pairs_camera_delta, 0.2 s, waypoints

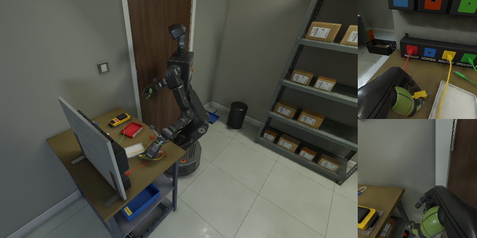R -308 -199 1564, -51 86 1, -73 -43 53, 19, tips 15 23 124, 15 71 125, 6 43 74, -10 41 66, -21 39 59. L -238 243 1134, -64 50 58, 25 -57 78, 3, tips 16 -34 123, 16 -60 125, 7 -45 63, -10 -43 56, -22 -41 51. Base. Camera 909, 3 -80 -60

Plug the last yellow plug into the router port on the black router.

R: position x=+0 y=+0 z=+1 rotation rx=-0.4 ry=+0.5 rz=+0.4 grip=-1 thumb thumb_x=+0 thumb_y=+0 thumb_z=+0 index index_x=+0 index_y=+0 index_z=+0 middle middle_x=+0 middle_y=+0 middle_z=-1 ring ring_x=+0 ring_y=+1 ring_z=-1 little little_x=+1 little_y=+0 little_z=-1 | L: position x=+21 y=-28 z=+4 rotation rx=-0.2 ry=+0.4 rz=-0.7 grip=-3 thumb thumb_x=+0 thumb_y=-8 thumb_z=-2 index index_x=+2 index_y=+10 index_z=-2 middle middle_x=+0 middle_y=+0 middle_z=+0 ring ring_x=+0 ring_y=-1 ring_z=+0 little little_x=+0 little_y=-1 little_z=-1 | base forward=+0 left=+0 turn_left=+0.0
